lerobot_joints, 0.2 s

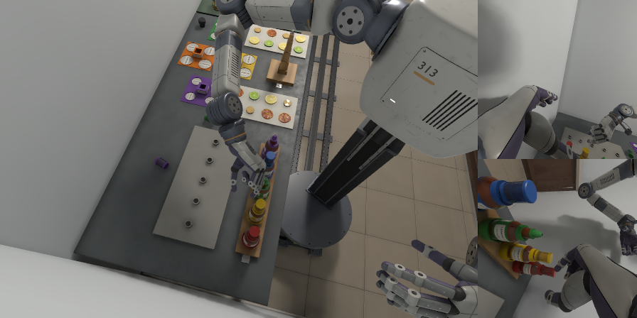R joints 12 71 -36 120 109 -35 -119, 446 -203 185, 69 31 -66, -40 91 1, 23, tips 15 20 124, 17 73 126, 6 43 74, -10 40 66, -21 39 60. L joints 15 24 8 131 85 -75 24, 425 113 414, -9 -85 -52, -85 34 -41, 96, tips 15 11 123, 21 -104 125, 4 -104 125, -13 -105 122, -28 -103 103. Torso joints 851. Base. Camera 662 -72 860, -37 -27 -89, -67 74 5
{"right_j1.pos": 12.1, "right_j2.pos": 71.2, "right_j3.pos": -36.0, "right_j4.pos": 119.8, "right_j5.pos": 108.8, "right_j6.pos": -34.7, "right_j7.pos": -119.0, "right_grip.pos": 24, "right_thumb_x.pos": 15.0, "right_thumb_y.pos": 20.4, "right_thumb_z.pos": 124.4, "right_index_x.pos": 16.6, "right_index_y.pos": 73.3, "right_index_z.pos": 126.1, "right_middle_x.pos": 6.5, "right_middle_y.pos": 43.3, "right_middle_z.pos": 74.0, "right_ring_x.pos": -9.6, "right_ring_y.pos": 39.9, "right_ring_z.pos": 65.8, "right_little_x.pos": -21.4, "right_little_y.pos": 38.6, "right_little_z.pos": 59.9, "left_j1.pos": 14.9, "left_j2.pos": 24.4, "left_j3.pos": 8.2, "left_j4.pos": 131.4, "left_j5.pos": 85.4, "left_j6.pos": -74.7, "left_j7.pos": 23.9, "left_grip.pos": 100, "left_thumb_x.pos": 15.1, "left_thumb_y.pos": 10.9, "left_thumb_z.pos": 123.4, "left_index_x.pos": 21.1, "left_index_y.pos": -103.7, "left_index_z.pos": 124.9, "left_middle_x.pos": 4.0, "left_middle_y.pos": -104.4, "left_middle_z.pos": 125.3, "left_ring_x.pos": -12.5, "left_ring_y.pos": -104.9, "left_ring_z.pos": 121.6, "left_little_x.pos": -28.2, "left_little_y.pos": -103.2, "left_little_z.pos": 102.9, "t1.pos": 851.3, "forward.pos": 0.0, "left.pos": 0.0, "turn_left.pos": 0.0}

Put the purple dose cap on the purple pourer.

{"right_j1.pos": 9.8, "right_j2.pos": 78.6, "right_j3.pos": -36.4, "right_j4.pos": 122.8, "right_j5.pos": 100.1, "right_j6.pos": -22.9, "right_j7.pos": -103.9, "right_grip.pos": 24, "right_thumb_x.pos": 15.2, "right_thumb_y.pos": 20.6, "right_thumb_z.pos": 124.5, "right_index_x.pos": 15.5, "right_index_y.pos": 74.2, "right_index_z.pos": 126.0, "right_middle_x.pos": 6.4, "right_middle_y.pos": 43.5, "right_middle_z.pos": 73.4, "right_ring_x.pos": -9.6, "right_ring_y.pos": 39.9, "right_ring_z.pos": 65.8, "right_little_x.pos": -21.2, "right_little_y.pos": 38.6, "right_little_z.pos": 59.9, "left_j1.pos": 14.9, "left_j2.pos": 24.4, "left_j3.pos": 8.1, "left_j4.pos": 131.2, "left_j5.pos": 85.4, "left_j6.pos": -74.7, "left_j7.pos": 23.8, "left_grip.pos": 100, "left_thumb_x.pos": 15.1, "left_thumb_y.pos": 11.3, "left_thumb_z.pos": 123.5, "left_index_x.pos": 21.1, "left_index_y.pos": -103.4, "left_index_z.pos": 124.5, "left_middle_x.pos": 3.9, "left_middle_y.pos": -104.6, "left_middle_z.pos": 125.3, "left_ring_x.pos": -12.6, "left_ring_y.pos": -104.9, "left_ring_z.pos": 121.5, "left_little_x.pos": -28.2, "left_little_y.pos": -103.3, "left_little_z.pos": 103.2, "t1.pos": 851.5, "forward.pos": -0.1, "left.pos": 0.0, "turn_left.pos": 0.0}
